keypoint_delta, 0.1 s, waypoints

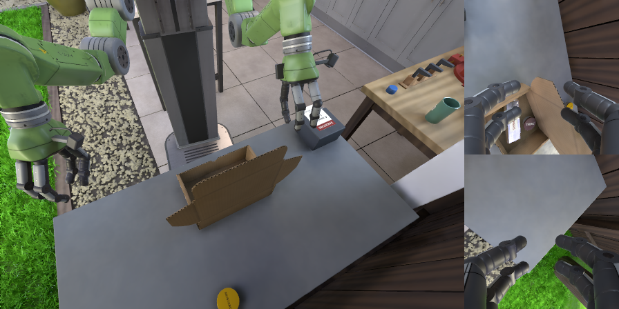R -341 425 183, 0 91 -42, -21 -41 -89, 34, tips 18 -25 147, 18 25 147, -18 25 147, -18 -25 147. L 172 390 349, 18 82 -54, 9 -56 -82, 51, tips 19 34 146, 18 -34 147, -18 -34 146, -18 33 146. Base. Camera 1449, 2 85 53, 100 -2 0

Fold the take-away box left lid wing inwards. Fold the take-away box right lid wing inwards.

R502500499501501503503497494t500500500i500500500m500500500r500500500 L500501494500505507498497499t500496500i500505500m500504500r500496500 B500500500
